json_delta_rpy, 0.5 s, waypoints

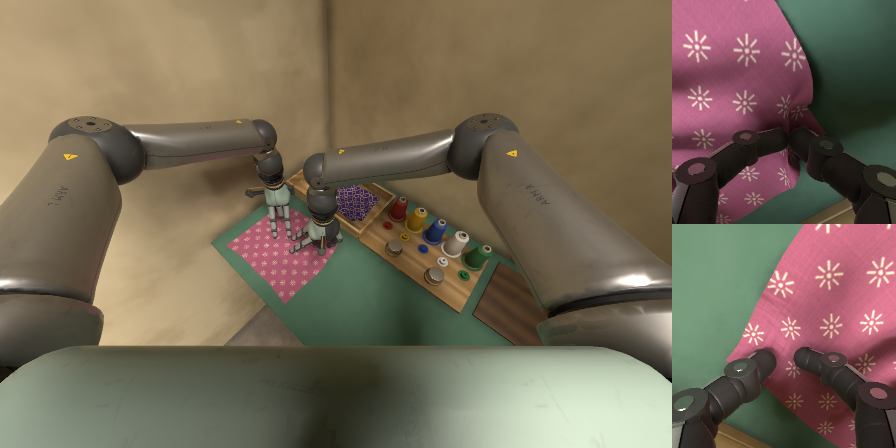R 471 37 818, 0 1 -100, -6 100 1, 11, tips 0 -15 145, 23 103 129, 0 14 147, -23 100 131. L 600 184 817, 0 0 -100, 100 6 0, 0, tips 0 12 142, 23 -97 134, 0 -4 141, -23 -97 134. Base. Head 0 56. Camera 123 1 1455, 56 0 -83, 0 -100 0

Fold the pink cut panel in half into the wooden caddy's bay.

{"right": {"position": {"x": 1.0, "y": -2.5, "z": -4.9}, "rotation": {"roll": 0.6, "pitch": -0.1, "yaw": 0.1}, "grip": 0.18, "thumb": {"thumb_x": 0.0, "thumb_y": -10.3, "thumb_z": 3.2}, "index": {"index_x": 0.0, "index_y": -0.8, "index_z": 0.0}, "middle": {"middle_x": 0.0, "middle_y": 1.4, "middle_z": 0.1}, "ring": {"ring_x": 0.0, "ring_y": 3.9, "ring_z": -3.9}}, "left": {"position": {"x": -0.1, "y": 0.5, "z": 2.3}, "rotation": {"roll": 0.0, "pitch": 0.3, "yaw": 0.0}, "thumb": {"thumb_x": 0.0, "thumb_y": 4.7, "thumb_z": 3.5}, "index": {"index_x": 0.0, "index_y": -6.3, "index_z": -5.5}, "middle": {"middle_x": 0.0, "middle_y": -7.8, "middle_z": 5.7}, "ring": {"ring_x": 0.0, "ring_y": -5.7, "ring_z": -5.2}}, "base": {"forward": -0.1, "left": 0.1, "turn_left": 0.0}, "head": {"pan": -0.2, "tilt": 0.0}}
